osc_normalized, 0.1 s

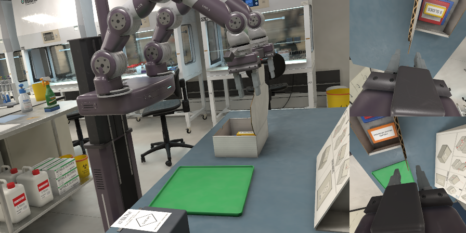R 537 -123 242, 9 0 -100, 100 -3 9, 43. L 533 194 242, 11 1 -99, -99 -2 -11, 40. Base. Camera 803 -1218 461, -43 87 -23, 90 41 -14

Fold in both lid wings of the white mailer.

[0.000, -0.001, 0.003, -0.001, -0.003, 0.007, 0.08, -0.006, 0.001, 0.003, 0.000, 0.000, 0.000, 0.15, 0.000, 0.000, 0.000]
